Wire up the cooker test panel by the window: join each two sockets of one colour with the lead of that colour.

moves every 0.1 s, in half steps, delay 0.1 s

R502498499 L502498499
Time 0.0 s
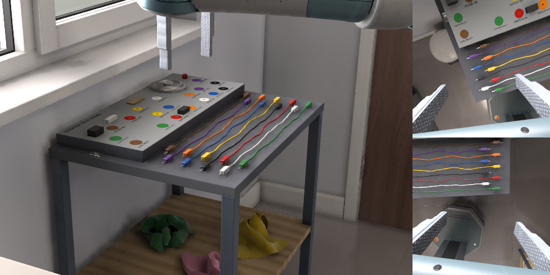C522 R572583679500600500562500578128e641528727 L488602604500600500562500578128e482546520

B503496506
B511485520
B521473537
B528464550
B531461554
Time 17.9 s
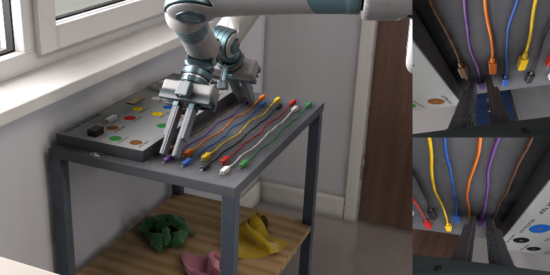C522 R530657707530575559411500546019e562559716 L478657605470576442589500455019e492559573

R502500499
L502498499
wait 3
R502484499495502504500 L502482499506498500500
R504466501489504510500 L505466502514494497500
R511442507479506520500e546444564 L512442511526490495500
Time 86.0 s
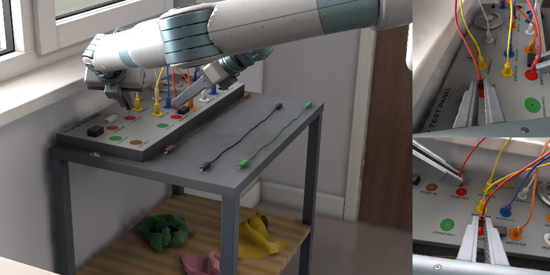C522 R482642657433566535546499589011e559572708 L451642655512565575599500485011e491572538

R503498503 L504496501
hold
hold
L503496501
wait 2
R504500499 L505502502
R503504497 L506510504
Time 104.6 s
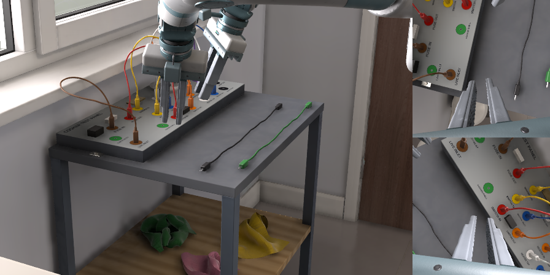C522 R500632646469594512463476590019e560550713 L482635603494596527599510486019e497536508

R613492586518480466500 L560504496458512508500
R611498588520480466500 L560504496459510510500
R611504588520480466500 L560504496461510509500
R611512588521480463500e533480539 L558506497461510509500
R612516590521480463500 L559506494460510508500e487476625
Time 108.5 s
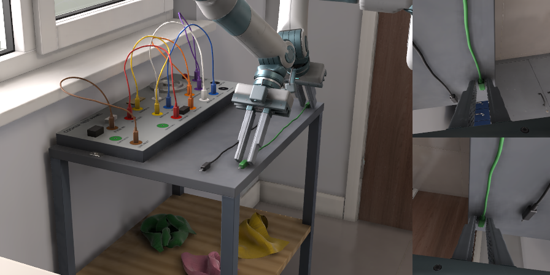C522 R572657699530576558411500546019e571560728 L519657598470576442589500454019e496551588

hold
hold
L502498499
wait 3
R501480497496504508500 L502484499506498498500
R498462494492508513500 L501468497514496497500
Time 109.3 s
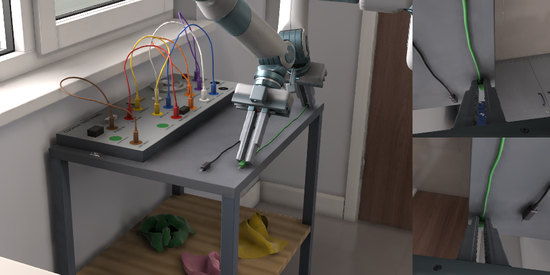C522 R572657699530576558411500545011e572560728 L519657598470576442589500454011e496551588

R490444489485514522500e538442542 L494448494524494496500e471464413
R480436479478518529500 L483436487533492493500e461456365
R467440471476520534500 L469438477539490491500
R456446465475520536500 L456446471544488491500
R448456461473520537500 L453454468545488490500
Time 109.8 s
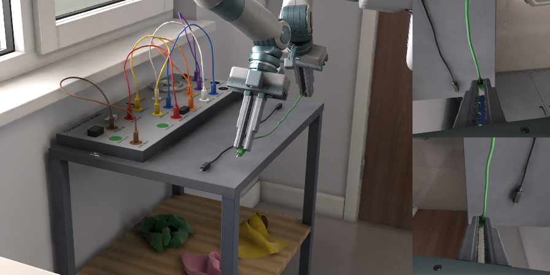C522 R568646695520587545417491555011e580549737 L516647596476587457591505459011e490541562

R446458462473522537500 L448456467545488490500
R446458462473522537500 L448456467545488490500
R444460460473522539500 L449458469545488490500
R439464460473520539500 L445462470546488492500
R434470457473520539500 L441468470546488492500
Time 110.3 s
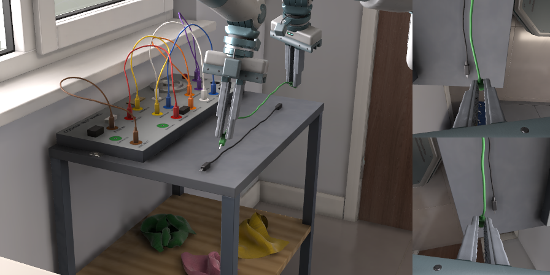C522 R556638688501597526431482570011e590545744 L505638589486598486595509470011e493536521

R427480456473520537500 L431480471545488490500
R418488454471520538500 L424488471545488490500
R412494455472520540500 L421494473545488490500
R409496453472522540500 L421494473546488492500
R409496453473522539500e500544500 L419494473546488492500
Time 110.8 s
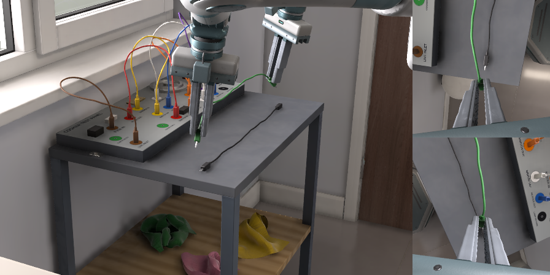C522 R540634678477597508447480583011e593550746 L490635583493598517598510482011e506542489

R409496451473520539500e497546499 L419494473546486492500
R409496451473520539500 L417494476545486490500
R406494450472520540500 L417494480544488491500
R404494445473520537500 L416498502540488494500e512522485
R399494436476518534500 L414502528537490496500e486520514
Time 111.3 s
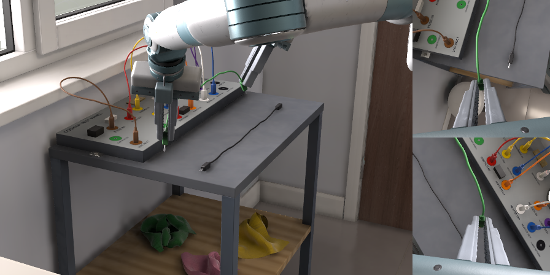C522 R520634668452588496465485593011e591561744 L473634578497588547600507493011e516549476

R395492424479516531500 L416508561530490496500
R389492414480514528500e434560438 L413514585528492496500
R386492411482514527500e428558428 L412516601524492496500
R384494411483514525500 L416518606524492496500
R382504425485512522500 L426516611522492497500
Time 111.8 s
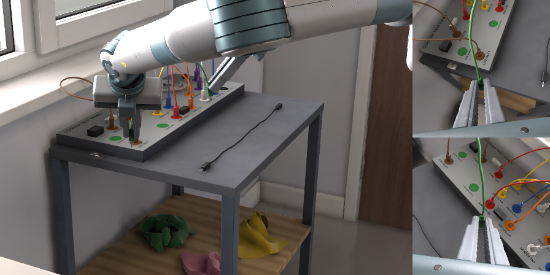C522 R497633652435575490478494597011e578573732 L455637592497576565600503500011e506555489

R382516442486510520500 L442518612522494497500e453556591
R396532464491506516500 L467518611520494497500e461550583
R418544482494504513500 L490516605516496498500e470540572
R449544494 L508512582
R478538499 L513506555504498501500
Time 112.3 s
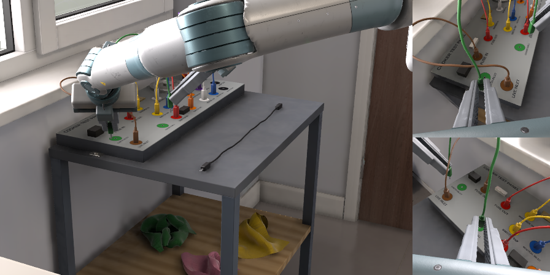C522 R475638642426567489484499599011e571584720 L445641614497566575600500505011e498564504

R496524501 L510502528
hold
hold
hold
hold
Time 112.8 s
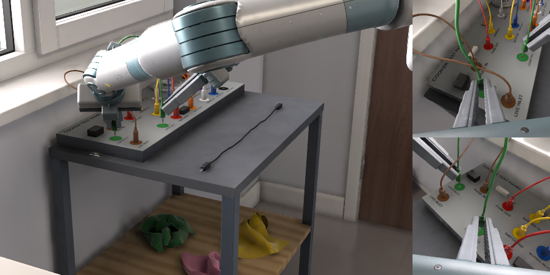C522 R474642642425566489485499599011e572586719 L446642619496566575600500505011e498565506

hold
hold
hold
R503498503 L505494502
hold
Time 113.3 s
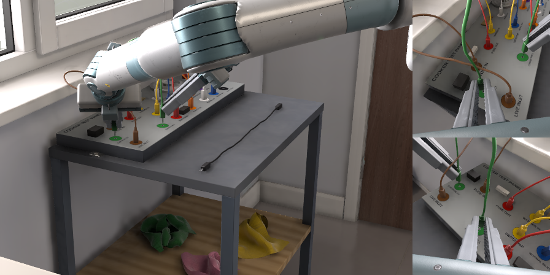C522 R474642642426566489485499599011e572586719 L446642619496566575600500505011e498565506

hold
hold
hold
R502498499 L501500502
R501498497 L501502504
R501502497 L503504503
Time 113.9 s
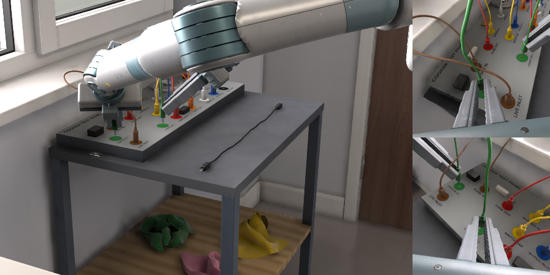C522 R474642642426566489485499599011e572586719 L446642620496566575600500505011e497565507

R501504497 L503506503
R502508499 L503508501
R504512499 L503512501
R503520501 L504518501
R503526501e500514494 L504526501
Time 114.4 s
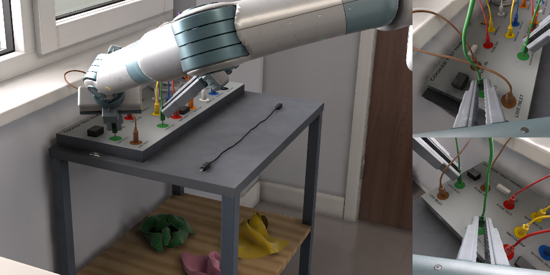C522 R474645642426566489484499599011e572588719 L446645620496566575600500505011e497567507

R503532501e502516493 L503534501
R503540501e501520491 L503540501500500500500
R503536501e501518491 L503534501
R503530501e500512494 L503526501
R503510501e495496498 L503510501
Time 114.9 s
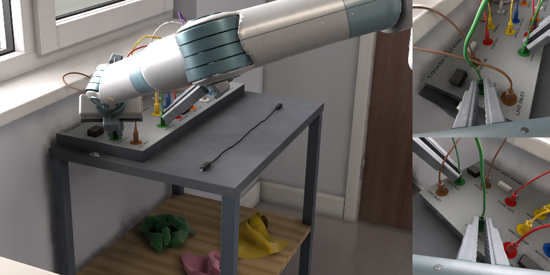C522 R474648642424564489485499599011e573591718 L446647620495564577600501505011e498571508

R503496501e494488500 L503496501
R503494501e492484501 L503494501
L503492501
hold
hold
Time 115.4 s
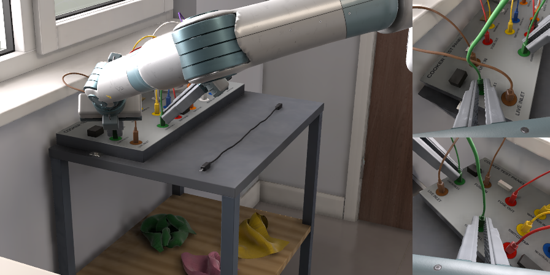C522 R473648642426566488484500599011e572589719 L446647620496565576600500505011e498569507

hold
hold
R504494501500500500510 L503494501500500500510
R504494501500500500505 L503494501500500500505
R504494501
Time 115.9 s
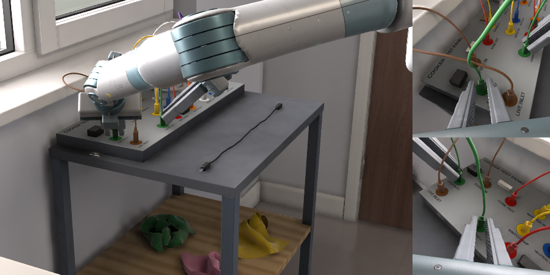C522 R474647642426566488484500599016e572589719 L446647620496565576600500505017e498568508

hold
R507492502 L502494495
R518480502 L504482486
R533462503501500497500 L510464469496500501500
R547448501506496492500 L521450452491502503500e511450460
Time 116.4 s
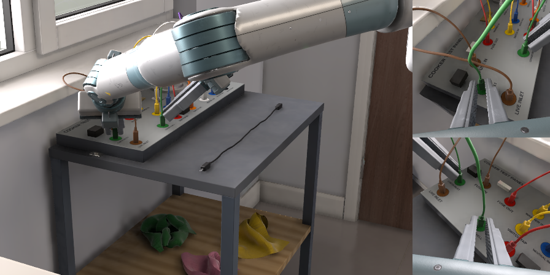C522 R476644642426566489484500599016e572587720 L446645618496566575600500505016e498567505

R552446499514492485503 L538448440482506504500e510428461
R550454493519486474500 L553456435472508505500
R549464494523482469500 L566466434465510508503
R550470497525480464500 L574474432458510508500
R558474514525480464500e471400491 L576478437456512509500
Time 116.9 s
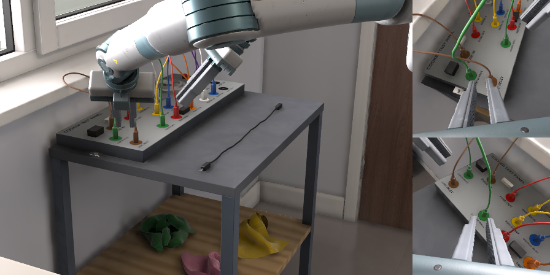C522 R486636642439579491474491596019e568571721 L457636605496578562600505500019e501550497

R566476536525480464500e489408504 L572482445456512509500e507440495
R575480556525480464500 L565488460456512509500e496452514
R580484570525480464500 L557494476456512509500e484460539
R581486573525480464500 L550498491455512510500e474464560
R582488577525480464500 L545500497455512510500e469476570
